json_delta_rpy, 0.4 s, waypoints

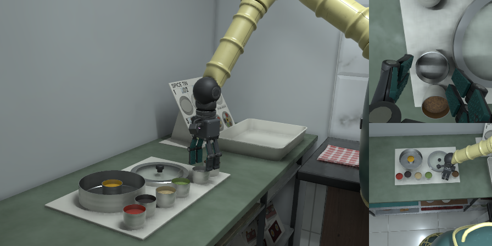R 643 -82 74, -1 0 -100, 90 -44 -1, 67. Base. Camera 207 1082 498, 39 -89 -23, -91 -41 4

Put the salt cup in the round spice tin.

{"arm": {"position": {"x": 0.1, "y": 0.2, "z": -14.6}, "rotation": {"roll": 0.1, "pitch": 0.1, "yaw": 0.5}}, "base": {"forward": 0.4, "left": 0.0, "turn_left": 0.0}}
